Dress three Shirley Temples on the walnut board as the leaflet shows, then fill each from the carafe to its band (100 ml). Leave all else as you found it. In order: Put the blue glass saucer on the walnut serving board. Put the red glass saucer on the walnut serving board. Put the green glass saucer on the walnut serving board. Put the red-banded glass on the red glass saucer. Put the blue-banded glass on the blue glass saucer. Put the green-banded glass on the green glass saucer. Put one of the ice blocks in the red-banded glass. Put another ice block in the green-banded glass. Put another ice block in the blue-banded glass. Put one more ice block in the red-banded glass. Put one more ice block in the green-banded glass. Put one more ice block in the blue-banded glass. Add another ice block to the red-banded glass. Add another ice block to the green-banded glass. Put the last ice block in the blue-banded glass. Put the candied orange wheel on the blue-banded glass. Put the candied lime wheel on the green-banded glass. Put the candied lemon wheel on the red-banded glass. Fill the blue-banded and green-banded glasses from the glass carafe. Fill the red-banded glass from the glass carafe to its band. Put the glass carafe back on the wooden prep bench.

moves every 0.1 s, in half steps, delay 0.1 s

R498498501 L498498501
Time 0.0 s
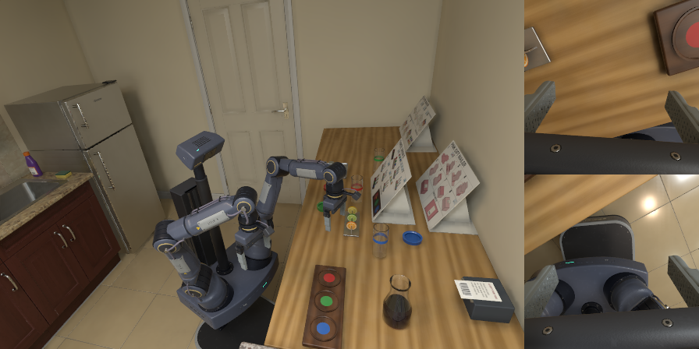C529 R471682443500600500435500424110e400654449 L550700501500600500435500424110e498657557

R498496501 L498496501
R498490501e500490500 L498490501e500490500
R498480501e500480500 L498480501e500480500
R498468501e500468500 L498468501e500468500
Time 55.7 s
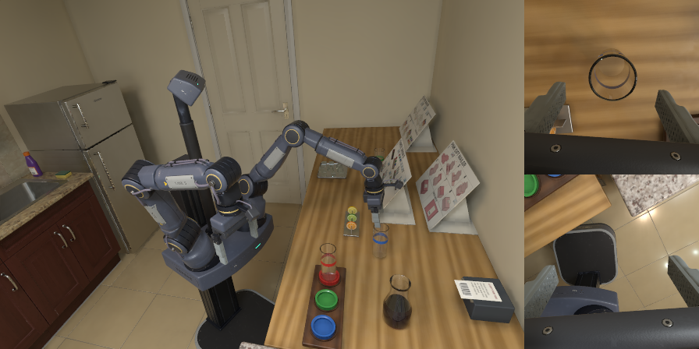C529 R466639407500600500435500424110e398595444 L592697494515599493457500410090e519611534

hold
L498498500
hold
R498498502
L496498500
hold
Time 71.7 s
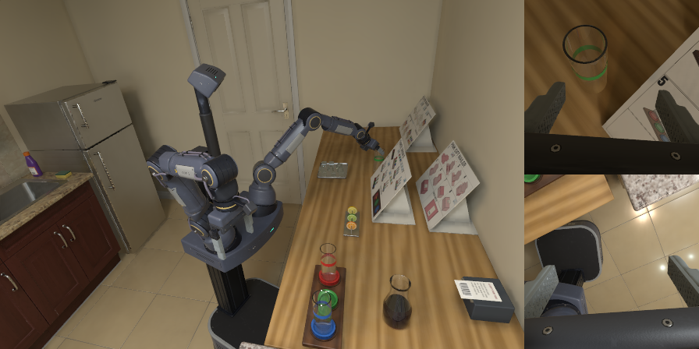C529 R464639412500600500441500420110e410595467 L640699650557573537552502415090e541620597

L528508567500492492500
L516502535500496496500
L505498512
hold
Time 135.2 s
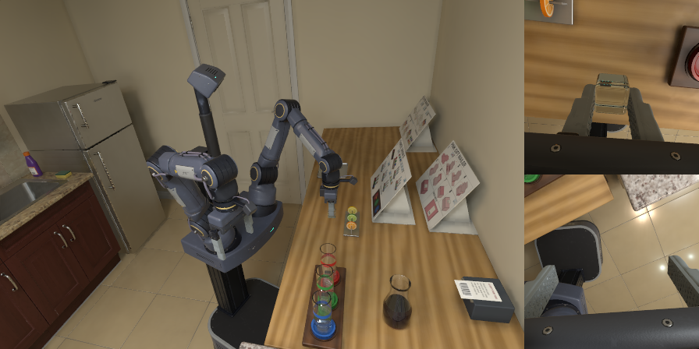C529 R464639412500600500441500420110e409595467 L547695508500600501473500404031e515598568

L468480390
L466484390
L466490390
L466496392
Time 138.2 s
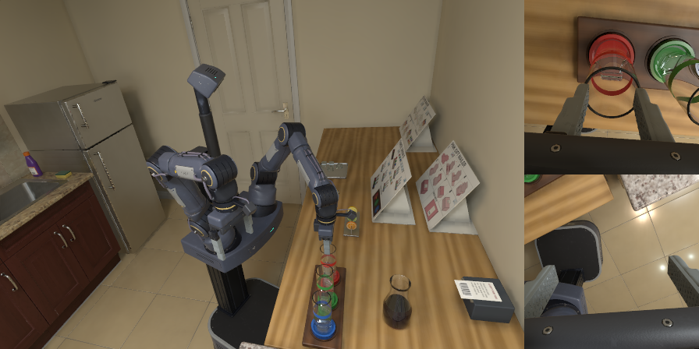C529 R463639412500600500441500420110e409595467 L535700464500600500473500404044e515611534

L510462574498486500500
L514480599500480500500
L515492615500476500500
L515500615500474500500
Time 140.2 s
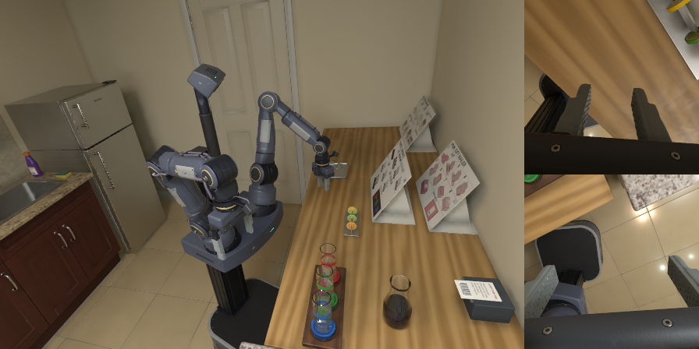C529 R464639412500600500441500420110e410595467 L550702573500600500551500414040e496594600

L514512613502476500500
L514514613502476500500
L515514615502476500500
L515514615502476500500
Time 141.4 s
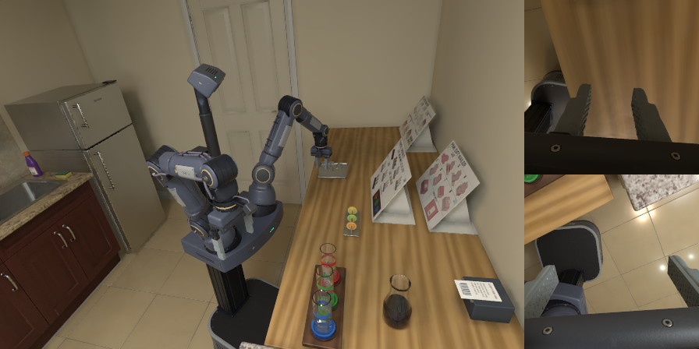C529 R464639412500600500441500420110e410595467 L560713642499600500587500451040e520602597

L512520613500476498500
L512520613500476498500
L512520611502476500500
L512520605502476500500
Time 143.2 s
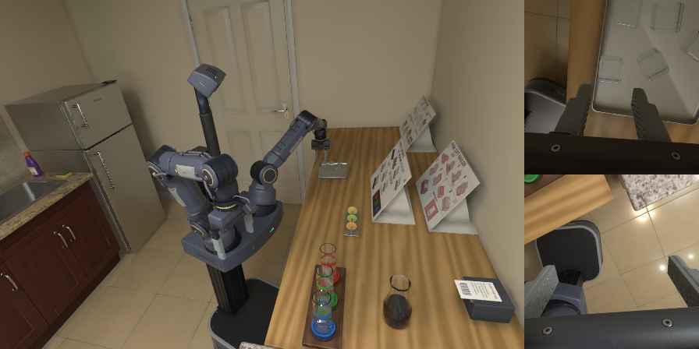C529 R464639412500600500441500420110e410595467 L566721683500600500598500479040e539630617

L498522502
L498548502
L496568502
L496566502
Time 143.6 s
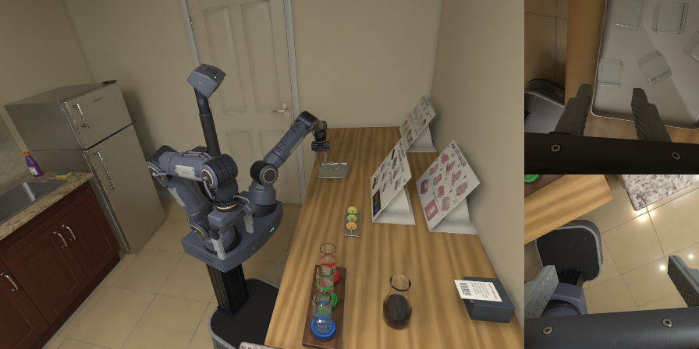C529 R464639412500600500441500420110e410595467 L566725684500600500598500479040e540632619

L498554500
L498538500
L498520500
hold
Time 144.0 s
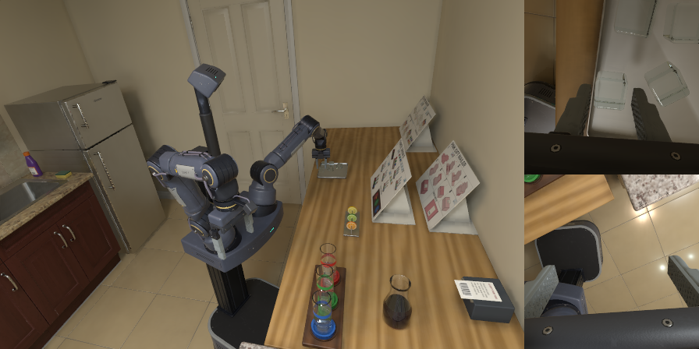C529 R464639412500600500441500420110e410595467 L566737684499600500598500479040e542638621

hold
L498496500500500498486
hold
hold
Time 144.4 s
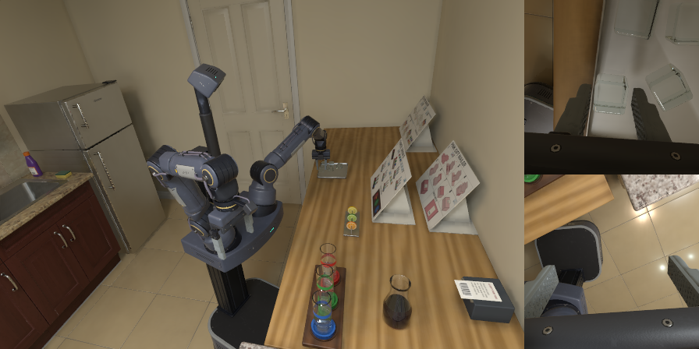C529 R464639412500600500441500420110e410595467 L566738684500600500598500479040e542639621

L498498498
hold
hold
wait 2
L498470500
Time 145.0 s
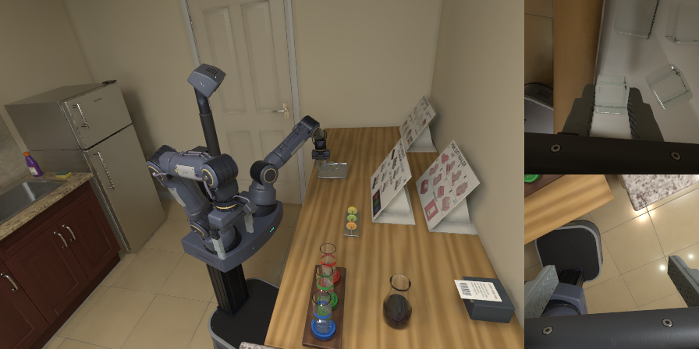C529 R464639412500600500441500420110e410595467 L566738684500600500598500479031e542639621

L498442494
L492434468500506500500
L486446439500512502500
L483460413500516500500
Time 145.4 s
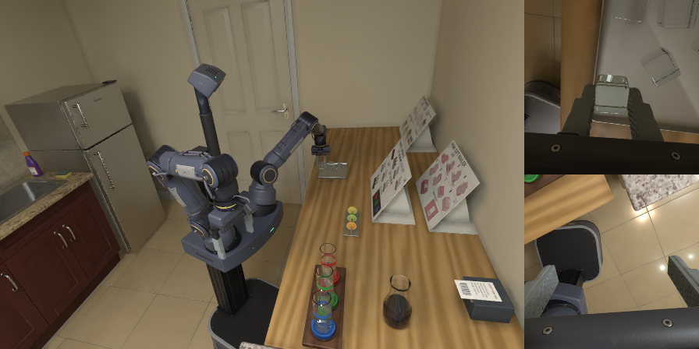C529 R464639412500600500441500420110e410595467 L565728680500600500597500476031e540632618

L482468395500520500500
L480472389500520500500
L482474389500520502500
L482476389498522502500
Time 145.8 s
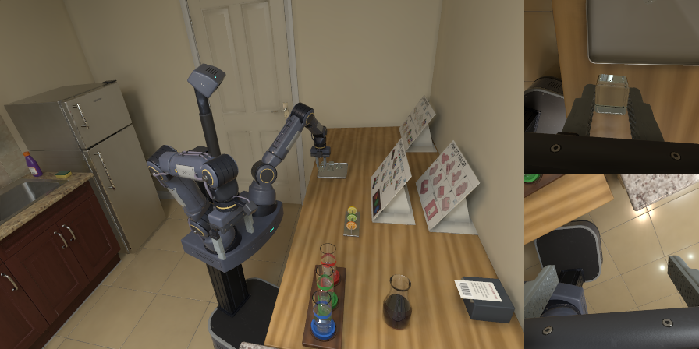C529 R464639412500600500441500420110e410595467 L562722659501600501593500463031e534616606

L480476389498522500500
L480476387498522500500
L480476387500522500500
L482476389500520500500
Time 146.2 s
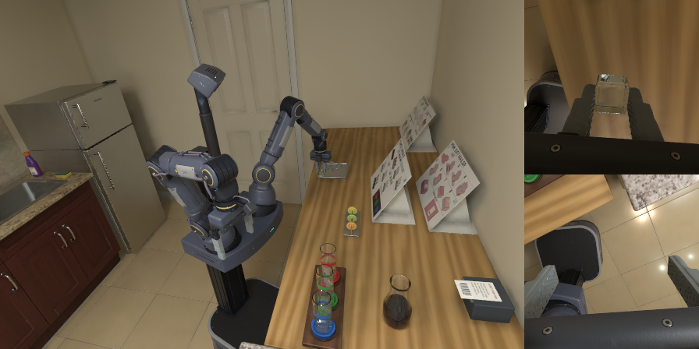C529 R464639412500600500441500420110e410595467 L558717636500600500586500449031e522604597

L482476387498520500500
L482478389498522500500
L482478387498522502500
L482478389500522502500
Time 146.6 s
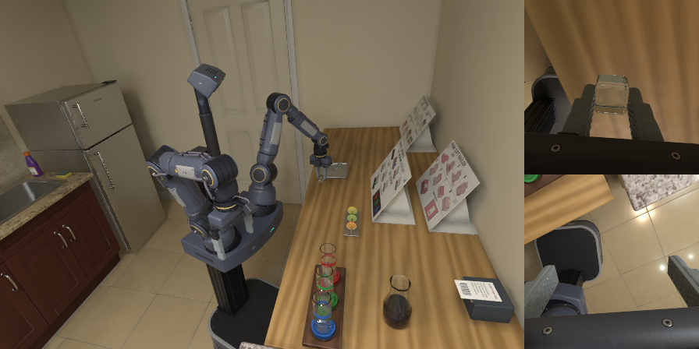C529 R464639412500600500441500420110e410595467 L555713612501600500577500436031e507596595

L482478389500520500500
L482480387498520500500
L480480387498520500500
L480480389498520500500
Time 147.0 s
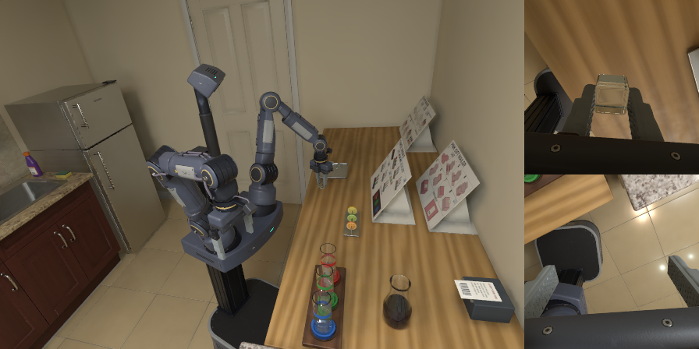C529 R464639412500600500441500420110e410595467 L551709590500600501567500426031e497594600

L482478387498522500500
L482480387498522500500
L482482389498522500500
L482482387500522500500
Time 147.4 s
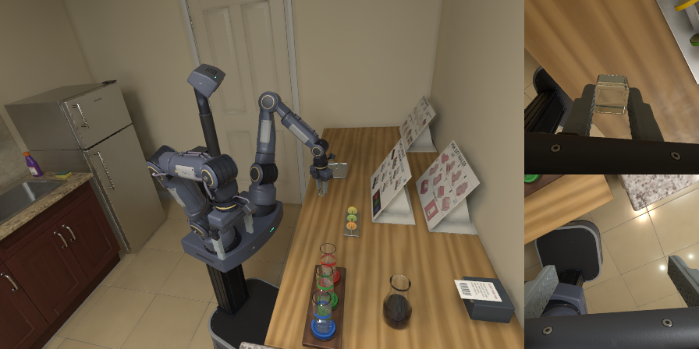C529 R464639412500600500441500420110e410595467 L547704566500600500555500416031e497594599

L482480389500522500500
L482480389498522500500
L480480387498522502500e521496439
L482480389498520502500e518496431
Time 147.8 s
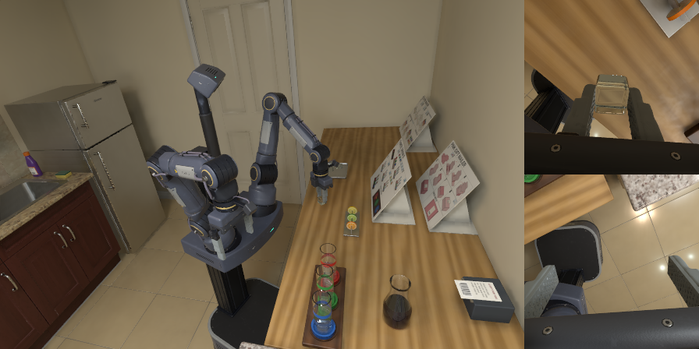C529 R464639412500600500441500420110e410595467 L544701543500600501541500409031e502594591

L482480387498522500500
L482480389498522500500
L482480389500522500500
L482480391500520500500
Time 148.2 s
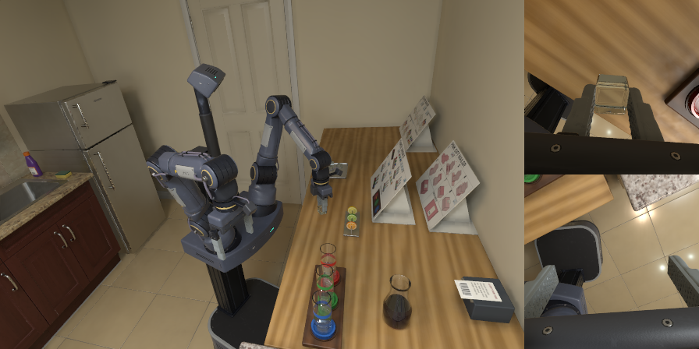C529 R464639412500600500441500420110e410595467 L540697520500600500527501404031e506594576

L482480387498520500500
L482480389498522500500
L482480389498522500500
L482482391498522500500
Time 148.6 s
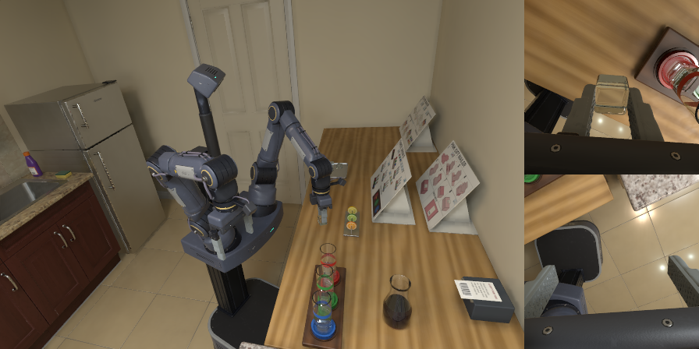C529 R464639412500600500441500420110e409595467 L536693496500600501512501401031e508596561

L482482391498522498500
L482482391500522498500
L482484391500520500500
L482488387498520500500
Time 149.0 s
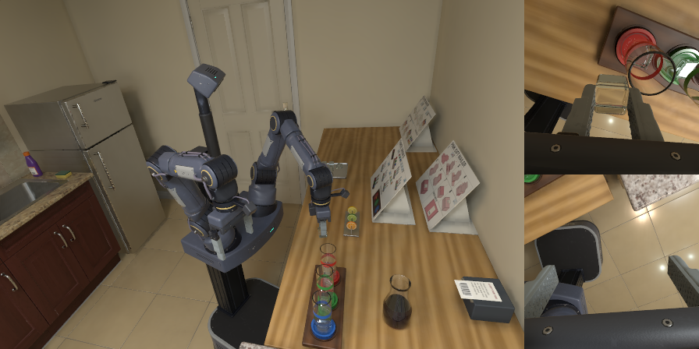C529 R464639412500600500441500420110e409595467 L532689473500600501496501400031e508601545

L484494391498522500500
L484506391498522500500
L484516395498520500500
L485524409498518498500
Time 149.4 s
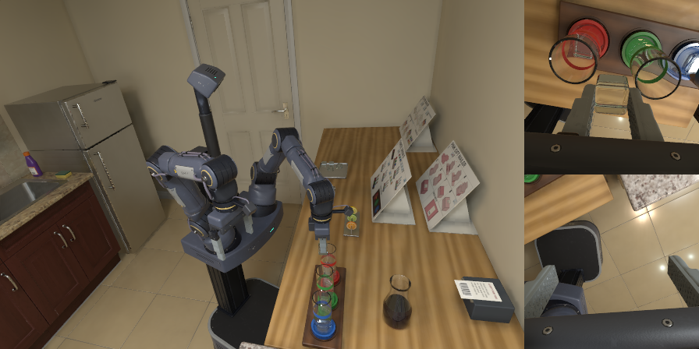C529 R463639412500600500441500420110e409595467 L529689450499600501481500402031e508613526

L488522433498514498500
L492512464
L497502488500502500500
hold
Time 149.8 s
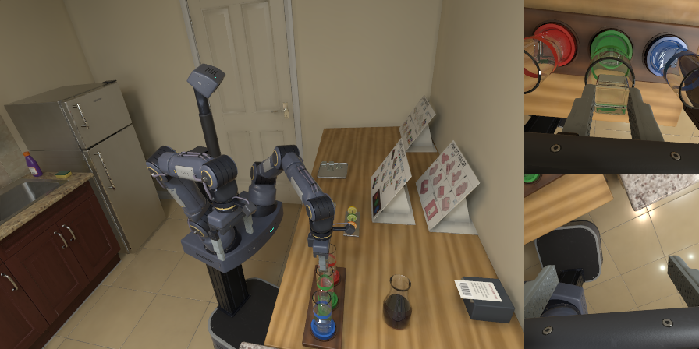C529 R463639412500600500441500420110e409595467 L526693438500600500473500404031e507625514

hold
L502512508
L505526510
L505534510
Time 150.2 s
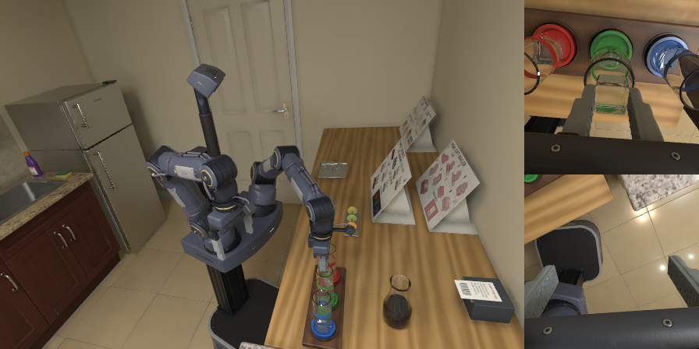C529 R463639412500600500441500420110e409595467 L527695438500600501473501404031e507626513

L502530506498500500513
L500518504
hold
hold
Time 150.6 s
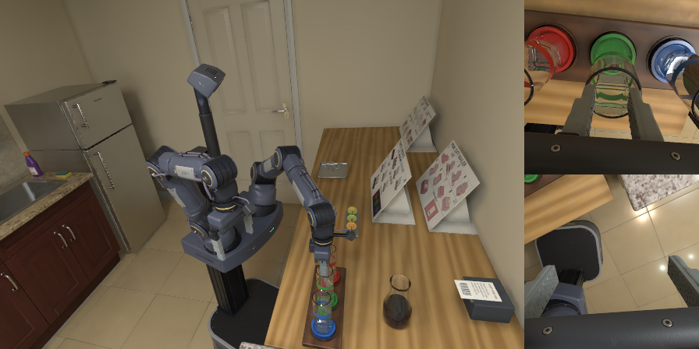C529 R463639412500600500441500420110e409595467 L527700439500600500473500404035e508626513

hold
hold
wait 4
L500498506
hold
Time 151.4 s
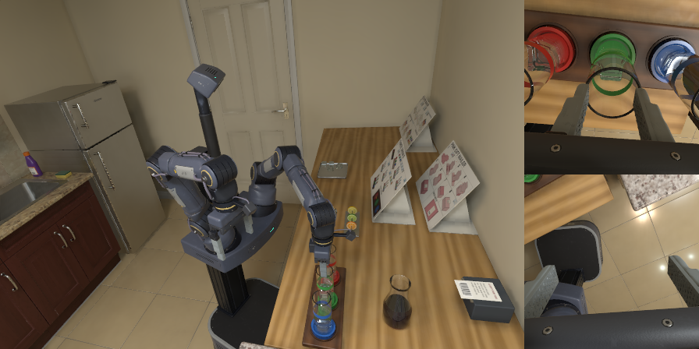C529 R463639412500600500441500420110e409595467 L527700439500600500473500404044e508626513

hold
hold
L505480522500498498496
L512462543502494498500
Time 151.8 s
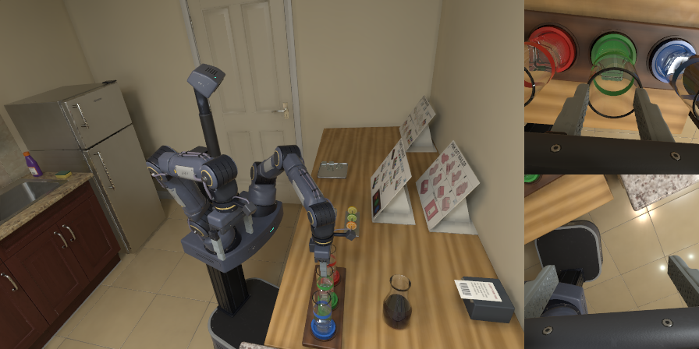C529 R463639412500600500441500420110e409595467 L527700439500600500473500404044e508626514

L520458575502490496500
L524472599502486496500
L529482617502484496500
L531492618502484496500
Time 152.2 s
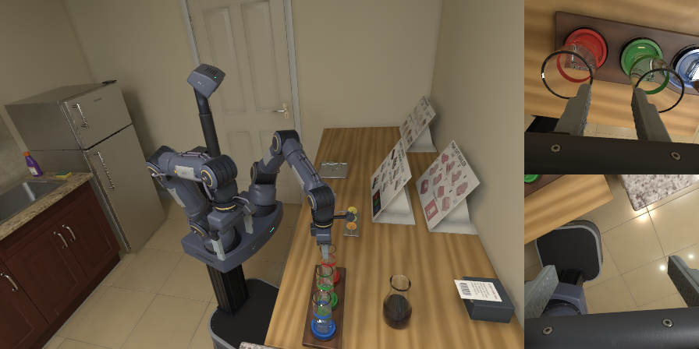C529 R463639412500600500441500420110e409595467 L532693455503600501481501402040e508614524

L529500615502484494500
L529502617504484494500
L529504617504484496500
L531506616504484496500
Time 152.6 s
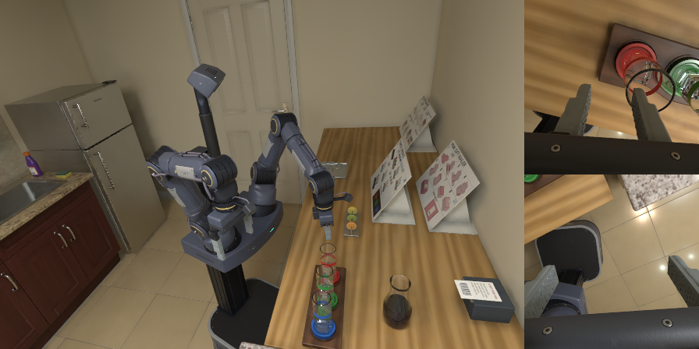C529 R463639412500600500441500420110e409595467 L538693479507600503492503400040e508603542

L529508615504484494500
L529510615502484494500
L529512617502482494500
L529512617504482494500
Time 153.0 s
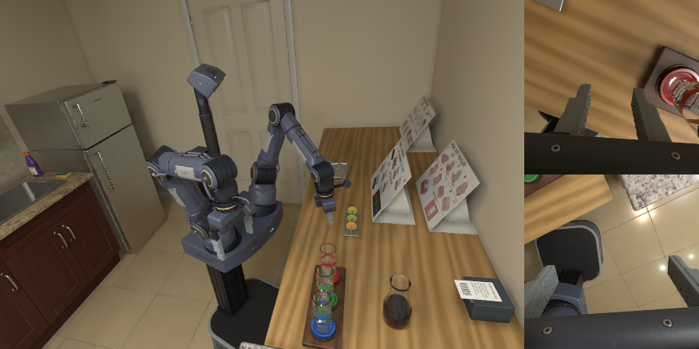C529 R463639412500600500441500420110e410595467 L544695502510599505504504400040e508597557

L529512617504484494500
L529512615502484496500
L529512615502484496500
L529512615504484494500
